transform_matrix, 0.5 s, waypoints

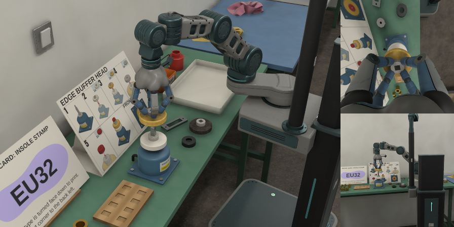R 293 538 246, 0 0 -100, -71 71 0, 29, tips 0 -24 157, 25 0 157, 0 24 157, -23 0 157. Base. Camera -439 1491 1030, 47 -68 -55, -82 -57 0
matrix: -0.709 -0.705 -0.005 0.293 -0.705 0.709 -0.001 0.538 0.004 0.003 -1.000 0.246; gripper: 0.029; thumb: 0.000 -0.024 0.157; index: 0.025 0.000 0.157; middle: 0.000 0.024 0.157; ring: -0.023 0.000 0.157
base: 0.000 0.000 0.000

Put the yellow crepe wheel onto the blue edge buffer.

matrix: -0.710 -0.705 -0.004 0.293 -0.705 0.710 0.000 0.538 0.003 0.003 -1.000 0.240; gripper: 0.014; thumb: 0.000 -0.006 0.148; index: -0.004 0.003 0.140; middle: 0.000 -0.005 0.141; ring: 0.004 0.003 0.141
